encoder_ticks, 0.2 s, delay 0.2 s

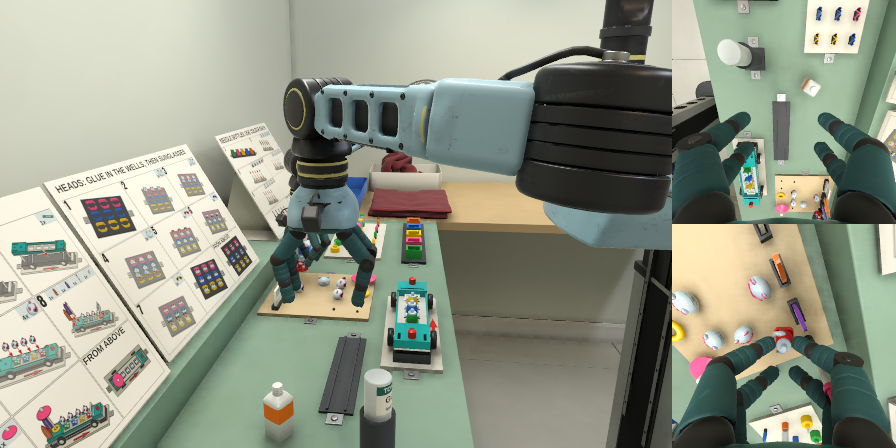R joints 97 25 -124 61 -69 68 -127, 589 -221 62, -1 -4 -100, 92 -39 0, 15, tips 19 -16 130, 19 16 131, -19 13 130, -19 -13 130. L joints 103 61 -98 109 -83 91 48, 453 258 202, 0 0 -100, 100 2 0, 69, tips 19 43 131, 19 -43 131, -19 -43 131, -19 43 131. Torso joints 672. Base. Camera 345 814 450, 16 -95 -28, -99 -16 -1
3150,2328,634,2738,1257,2823,607,15,19,-16,130,19,16,131,-19,13,130,-19,-13,130,3225,2745,931,3289,1107,3085,2599,69,19,43,131,19,-43,131,-19,-43,131,-19,43,131,672,0,0,2048

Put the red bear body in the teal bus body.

3218,2315,677,2818,1250,2884,498,0,19,-14,130,19,12,130,-19,13,130,-19,-13,130,3225,2745,931,3288,1107,3085,2598,70,19,43,131,19,-42,131,-19,-43,131,-19,43,131,672,0,0,2048
